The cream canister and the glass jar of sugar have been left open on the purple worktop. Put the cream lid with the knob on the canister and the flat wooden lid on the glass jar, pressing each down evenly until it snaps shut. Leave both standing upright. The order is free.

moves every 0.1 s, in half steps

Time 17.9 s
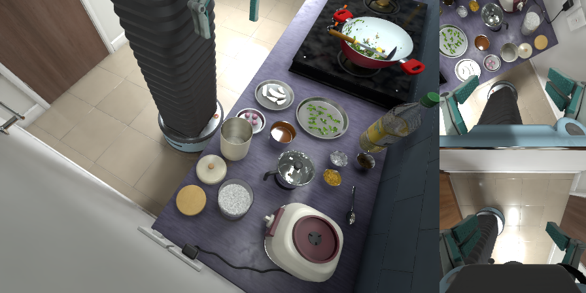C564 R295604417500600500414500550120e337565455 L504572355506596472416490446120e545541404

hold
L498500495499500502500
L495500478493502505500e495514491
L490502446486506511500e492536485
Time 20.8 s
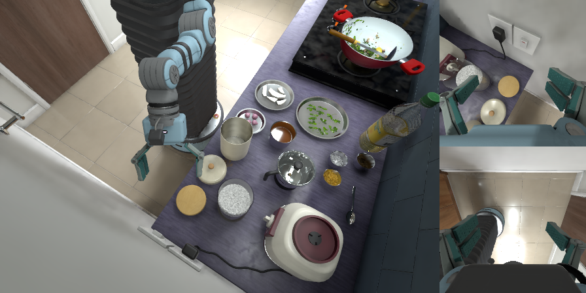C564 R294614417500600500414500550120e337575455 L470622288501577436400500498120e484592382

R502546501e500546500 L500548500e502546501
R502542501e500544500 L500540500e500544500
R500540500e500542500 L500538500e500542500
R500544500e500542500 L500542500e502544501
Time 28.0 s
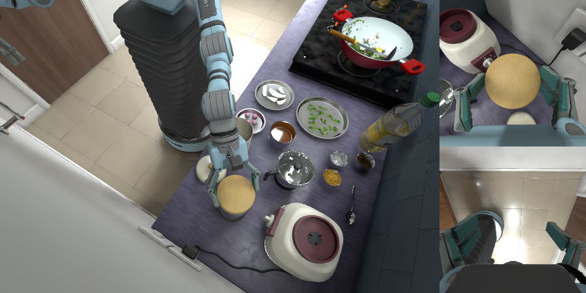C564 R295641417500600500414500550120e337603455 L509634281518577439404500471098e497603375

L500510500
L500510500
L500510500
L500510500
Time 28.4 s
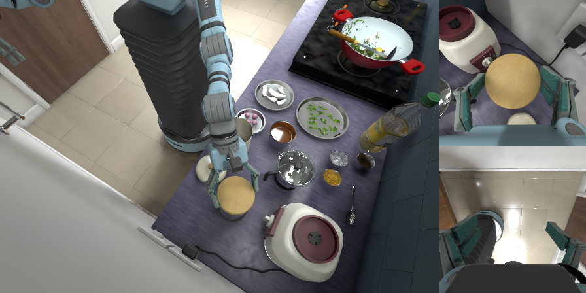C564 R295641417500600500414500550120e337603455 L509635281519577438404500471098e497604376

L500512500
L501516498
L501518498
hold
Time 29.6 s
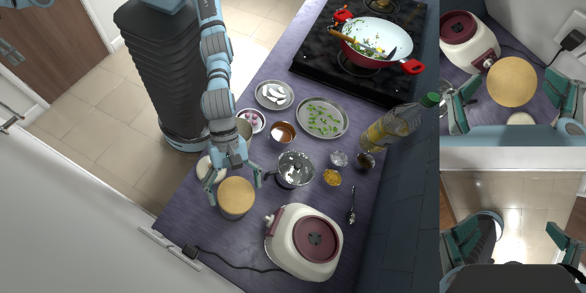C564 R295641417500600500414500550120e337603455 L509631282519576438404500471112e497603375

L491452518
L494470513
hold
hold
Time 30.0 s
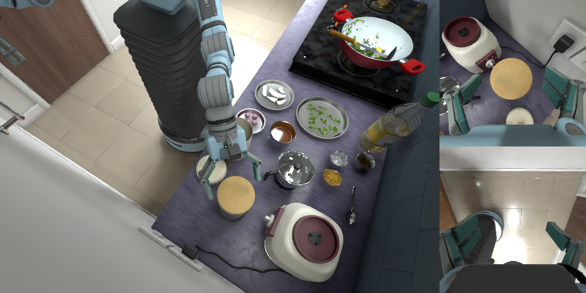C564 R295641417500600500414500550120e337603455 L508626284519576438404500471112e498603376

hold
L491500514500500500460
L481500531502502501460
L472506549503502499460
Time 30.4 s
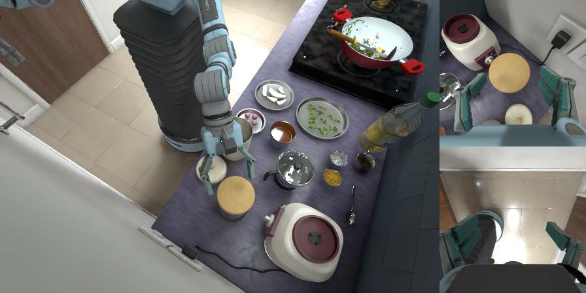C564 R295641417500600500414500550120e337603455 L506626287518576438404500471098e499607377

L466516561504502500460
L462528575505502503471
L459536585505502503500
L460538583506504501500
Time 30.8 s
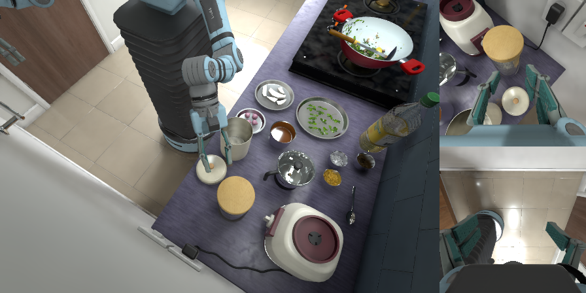C564 R295641417500600500414500550120e337603455 L496631305517577438404500473050e506620385

L464536576508504502500
L471534561
L478532545
L488530525505500503500
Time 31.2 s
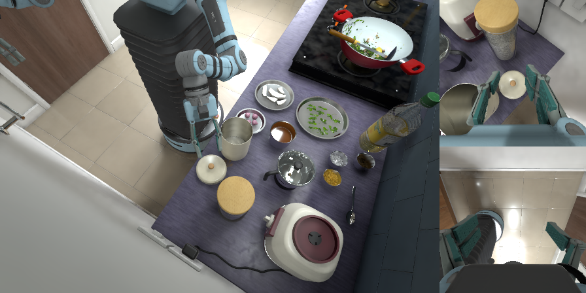C564 R295641417500600500414500550120e337603455 L491638317516578440403500474050e510627391

L497524510
L500514504
L499504502
hold
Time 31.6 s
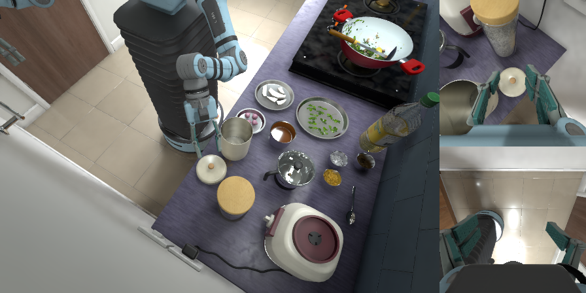C564 R295641417500600500414500550120e337603455 L491641317516579441403500474050e510628393

hold
hold
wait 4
L496516500
L490534497
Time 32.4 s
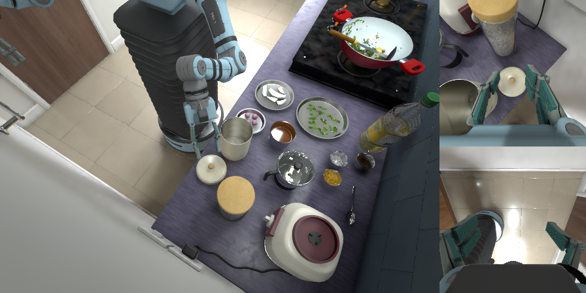C564 R295641417500600500414500550120e337603455 L490643317515579441403500474050e510629393

L489550495
L490560493
L503562493
L514556494
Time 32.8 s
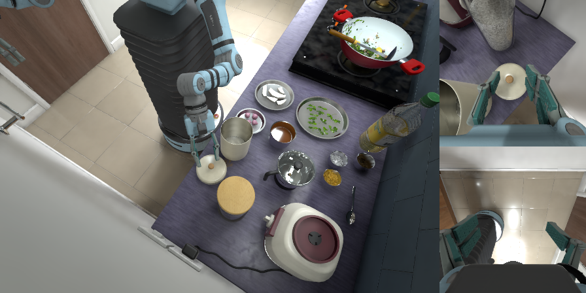C564 R294641417500600500414500550120e337603455 L489654316516580442403500474050e507634396

L516554494
L512552497
L506540501
L502526501
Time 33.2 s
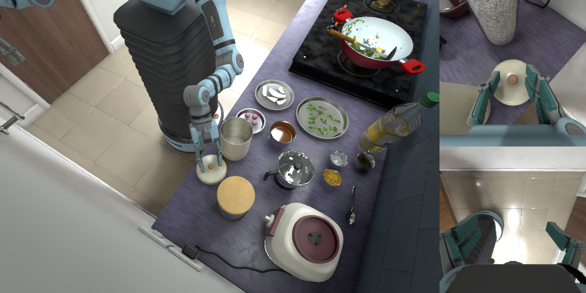C564 R295641417500600500414500550120e337603455 L491666315516579441403500474050e509636400

hold
L499504502
hold
hold
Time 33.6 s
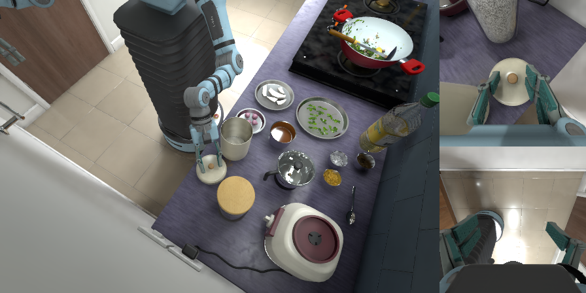C564 R295641417500600500414500550120e337603455 L491667315516579441403500474050e508637401

L500498500500500500462
hold
hold
hold
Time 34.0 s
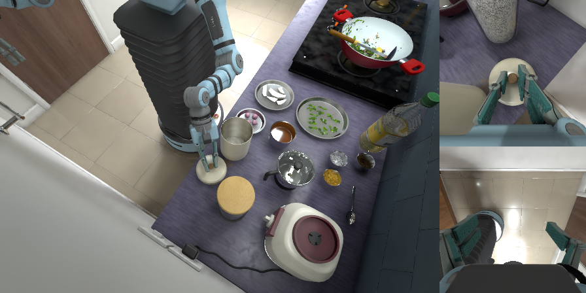C564 R295641417500600500414500550120e337603455 L491667315516579441403500474021e508637401

hold
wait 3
L501484498
L500466496
L499446493
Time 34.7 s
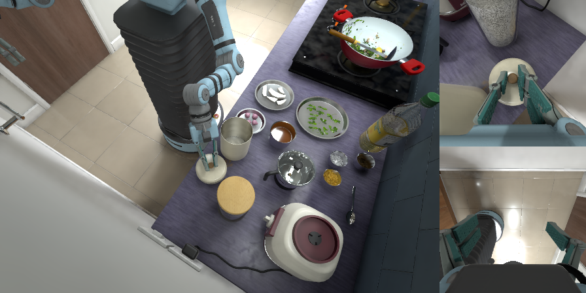C564 R295641417500600500414500550120e337603455 L491662314515579441403500474020e509636399

L497428488
L498410481
L498400477
L503400484
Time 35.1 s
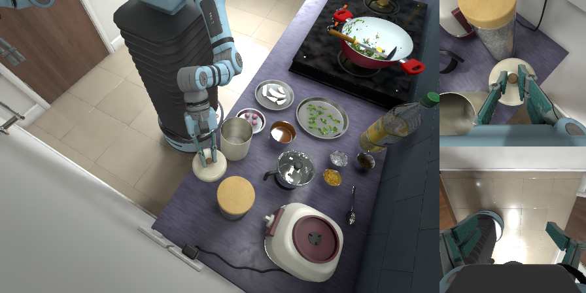C564 R295641417500600500414500550120e337603455 L491642310515580441403500475020e506628391

L511410496
L524430520
L539450543500498500500
L554472564500488500500
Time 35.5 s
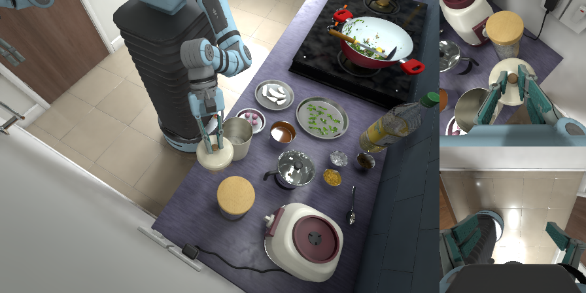C564 R294641417500600500414500550120e337603455 L497628316516579440404499473020e513621388

L562488579503476499500
L563498581504470500500
L558504572504468500500
L547508558504474500500
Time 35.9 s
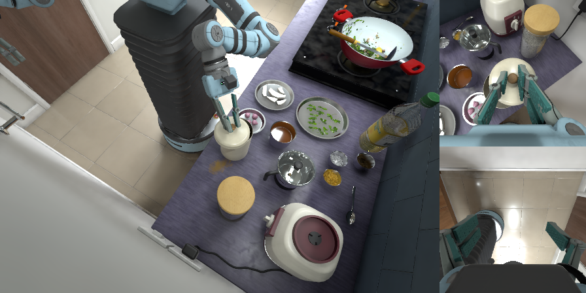C564 R295641417500600500414500550120e337603455 L509628333529578444412500453020e534610397

L534514545504484502500
L518516527505492503500
L506514512
L499510502
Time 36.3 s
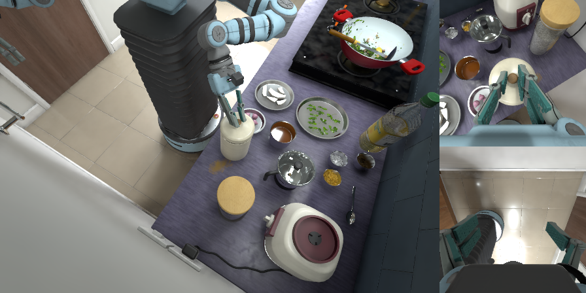C564 R295641417500600500414500550120e337603455 L513631337531579448414500449020e543596402

L498508499
L500504500
hold
hold
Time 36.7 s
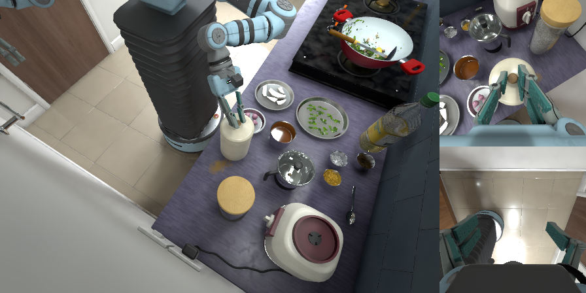C564 R295641417500600500414500550120e337603455 L512632337531580448414500449020e543596402

hold
hold
L500504500
L500506500
L499508502
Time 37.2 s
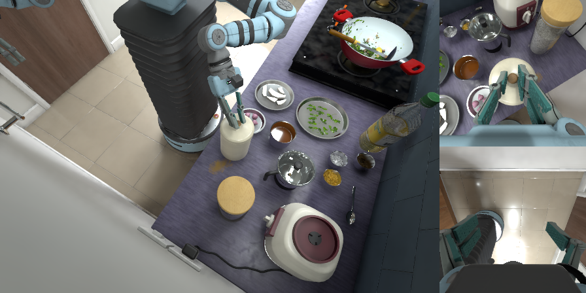C564 R295641417500600500414500550120e337603455 L513633337531579448414500449020e543597402

L499508502
L500510500
L500510500
L502510501
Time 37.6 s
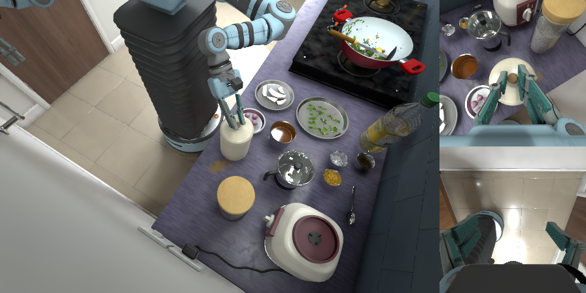C564 R295641417500600500414500550120e337603455 L512635337531580448414500449020e543598402

L502510501
L500506500
L499506502
L500508500
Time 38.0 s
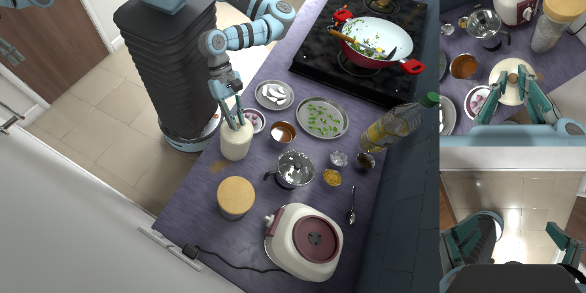C564 R294641417500600500414500550120e337603455 L513636337531579447414500449020e543598403

hold
hold
L500506500502500501510
L500506500502500501509
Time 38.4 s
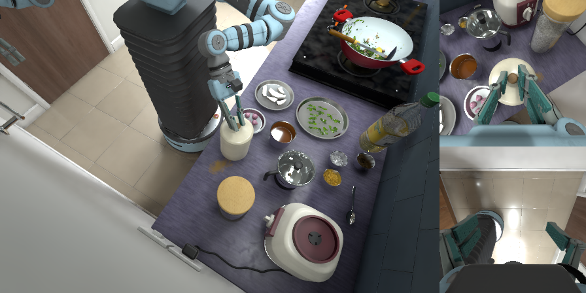C564 R294641417500600500414500550120e337603455 L512636337531579447414500449021e543599403

L500504500
L501502498
L501492498
L500480500
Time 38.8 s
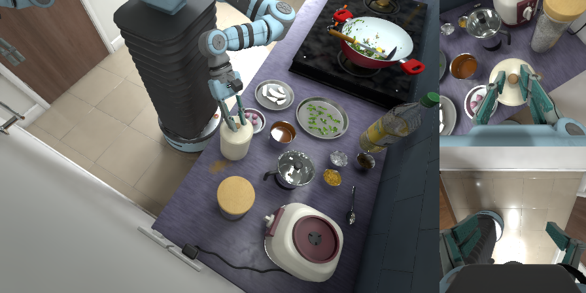C564 R295641417500600500414500550120e337603455 L513636337531579448414500449029e543598402

L500468500
L502464501
L501476503
hold
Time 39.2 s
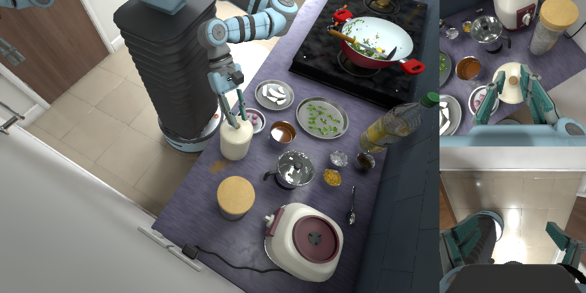C564 R295641417500600500414500550120e337603455 L513630337531580448414500449029e543594402

hold
hold
L480486504500510500540
L462472510500520500540
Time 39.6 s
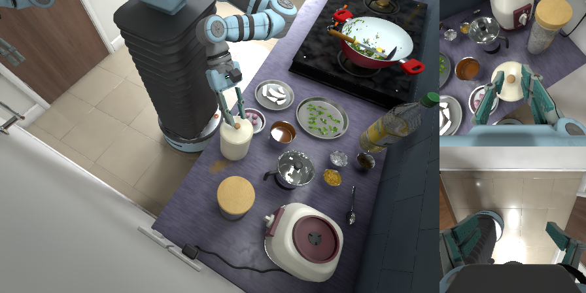C564 R295641417500600500414500550120e337603455 L510627338528580446411500453040e542595401

L452466512500528500540
L450466512502532501540
L450468512502532501522
L455476511502528501500
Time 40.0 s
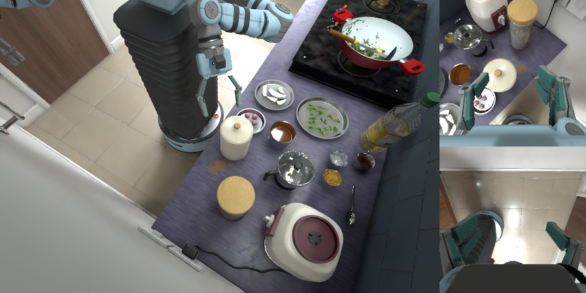C564 R295641417500600500414500550120e337603455 L499620341516580442403500474090e540598399

L465492508502518501500
L478506505502510501500
L488508501500506500500
hold
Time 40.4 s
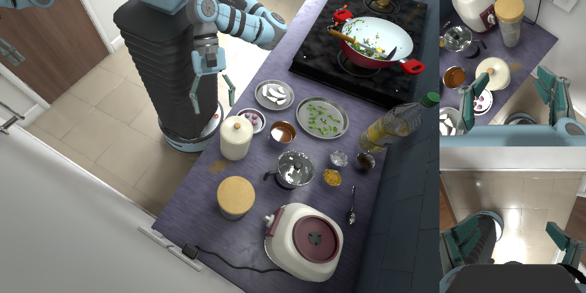C564 R295641417500600500414500550120e337603455 L495621342511580442402500481090e537603397

hold
hold
hold
hold
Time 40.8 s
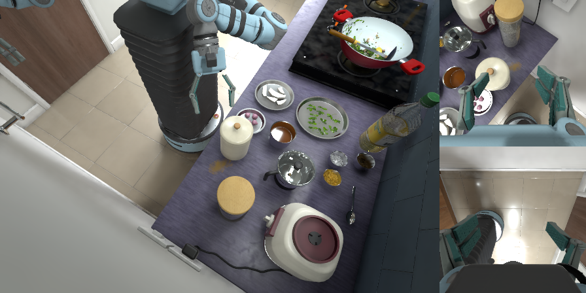C564 R295641417500600500414500550120e337603455 L495621342511580442402500481090e537603397

hold
hold
hold
hold
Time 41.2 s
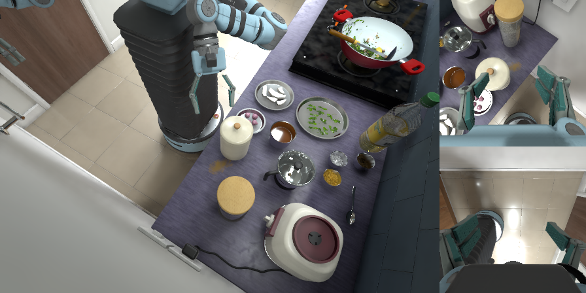C564 R295641417500600500414500550120e337603455 L495621342511581442402500481090e537603397

done
